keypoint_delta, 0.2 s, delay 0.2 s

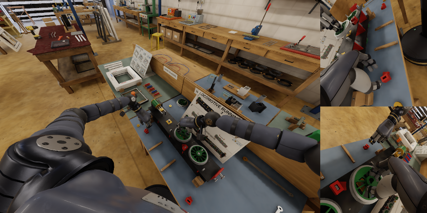R 145 601 328, 0 100 0, -86 0 52, 22, tips 14 27 125, 24 65 125, 5 63 125, -10 43 56, -22 42 51. L -112 681 426, 0 100 0, -84 0 55, 32, tips 15 -23 124, 24 -70 125, 6 -70 125, -10 -41 66, -22 -39 60. Base. Camera 770, 0 74 67, 100 0 0

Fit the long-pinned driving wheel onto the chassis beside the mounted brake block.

R498507499486499507514499494t503533487i498487496m500487494r500500500l500500500 L500500500t500500500i500500500m500501500r500500500l500500500 B500500500
